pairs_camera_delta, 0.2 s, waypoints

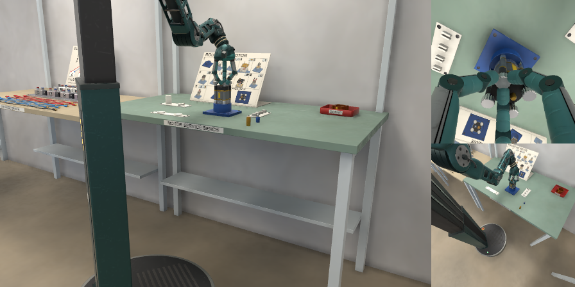R 38 -276 1631, 0 97 26, -84 -14 52, 15, tips 0 -16 150, 13 8 151, -14 8 151. Base. Camera 1166, 0 -96 -26

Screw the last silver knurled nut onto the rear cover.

position x=+1 y=-2 z=-1 rotation rx=+0.0 ry=-1.0 rz=-0.3 grip=-14 thumb thumb_x=+0 thumb_y=+12 thumb_z=-6 index index_x=-17 index_y=-10 index_z=-11 middle middle_x=+18 middle_y=-10 middle_z=-11 | base forward=+0 left=+0 turn_left=+0.0
